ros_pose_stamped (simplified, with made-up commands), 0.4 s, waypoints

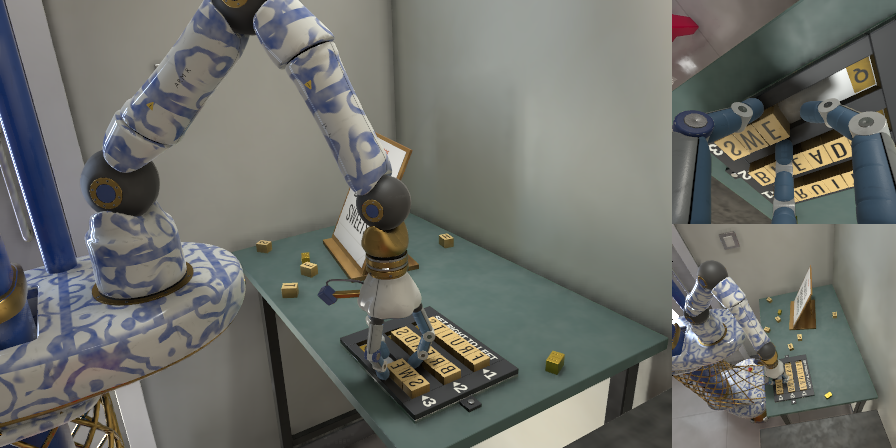R 363 -273 32, 0 -2 -100, 87 49 -1, 41, tips 0 -30 147, 22 13 145, -26 15 147. Base. Camera 7 -851 523, 40 84 -36, 88 -46 -8
pose: {position: {x: 0.3632, y: -0.2730, z: 0.0316}, orientation: {x: 0.506, y: 0.863, z: -0.008, w: 0.006}}
gripper: {position: 0.0406}
thumb: {thumb_x: 0.0000, thumb_y: -0.0296, thumb_z: 0.1472}
index: {index_x: 0.0217, index_y: 0.0127, index_z: 0.1453}
middle: {middle_x: -0.0260, middle_y: 0.0152, middle_z: 0.1475}
base: {forward: 0.0000, left: 0.0000, turn_left: 0.000}

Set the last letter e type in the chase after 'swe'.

pose: {position: {x: 0.3632, y: -0.2730, z: 0.0344}, orientation: {x: 0.506, y: 0.863, z: -0.008, w: 0.006}}
gripper: {position: 0.0442}
thumb: {thumb_x: 0.0000, thumb_y: -0.0304, thumb_z: 0.1471}
index: {index_x: 0.0256, index_y: 0.0145, index_z: 0.1459}
middle: {middle_x: -0.0267, middle_y: 0.0154, middle_z: 0.1464}
base: {forward: 0.0001, left: -0.0001, turn_left: 0.000}
